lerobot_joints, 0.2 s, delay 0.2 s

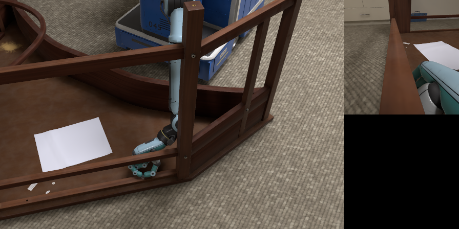R joints -34 113 10 28 92 -43 9, 971 312 42, 53 22 -82, 39 -92 0, 0, tips 20 43 128, 22 65 130, 8 54 75, -12 51 67, -26 50 61. Camera 1666 824 1287, -60 -34 -72, -51 86 2
{"j1.pos": -34.3, "j2.pos": 112.5, "j3.pos": 10.4, "j4.pos": 28.1, "j5.pos": 92.4, "j6.pos": -42.9, "j7.pos": 9.2, "grip.pos": 0, "thumb_x.pos": 20.4, "thumb_y.pos": 43.0, "thumb_z.pos": 128.2, "index_x.pos": 22.1, "index_y.pos": 65.2, "index_z.pos": 130.1, "middle_x.pos": 7.8, "middle_y.pos": 53.6, "middle_z.pos": 74.6, "ring_x.pos": -11.8, "ring_y.pos": 50.8, "ring_z.pos": 67.0, "little_x.pos": -26.1, "little_y.pos": 49.9, "little_z.pos": 60.5}

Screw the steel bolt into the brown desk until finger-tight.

{"j1.pos": -28.9, "j2.pos": 101.9, "j3.pos": 28.5, "j4.pos": 25.8, "j5.pos": 56.9, "j6.pos": -32.2, "j7.pos": 22.9, "grip.pos": 5, "thumb_x.pos": 20.2, "thumb_y.pos": 38.1, "thumb_z.pos": 128.3, "index_x.pos": 21.0, "index_y.pos": 71.2, "index_z.pos": 130.2, "middle_x.pos": 7.8, "middle_y.pos": 52.7, "middle_z.pos": 80.6, "ring_x.pos": -11.8, "ring_y.pos": 49.8, "ring_z.pos": 68.5, "little_x.pos": -25.1, "little_y.pos": 47.9, "little_z.pos": 64.5}
